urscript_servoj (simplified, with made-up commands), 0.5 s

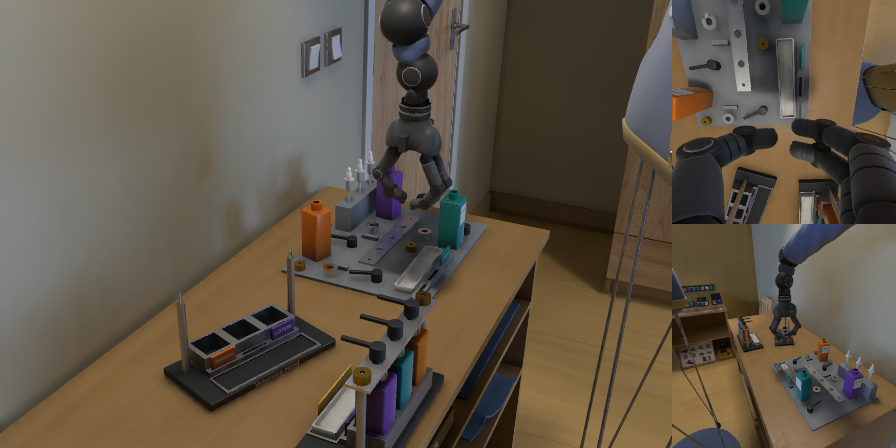R joints 91 65 -117 133 -70 -18 10, 485 -356 193, 1 0 -100, -83 56 -1, 14, tips 0 -19 158, 15 18 161, -15 18 161. Torso joints 886. Base. Camera 705 1091 841, -5 -90 -43, -100 5 1
servoj([1.5930, 1.1261, -2.0434, 2.3200, -1.2230, -0.3060, 0.1661])
rq_move(231)
set_thumb([0.000, -0.019, 0.158])
set_index([0.015, 0.018, 0.161])
set_middle([-0.015, 0.018, 0.161])
set_torso([0.886])
set_base([0.000, 0.000, 0.0000])

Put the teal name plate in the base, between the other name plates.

servoj([1.5080, 1.3227, -2.1330, 2.3345, -1.1003, -0.4332, -0.1223])
set_thumb([0.000, -0.019, 0.159])
set_torso([0.889])
set_base([0.000, 0.000, 0.0005])
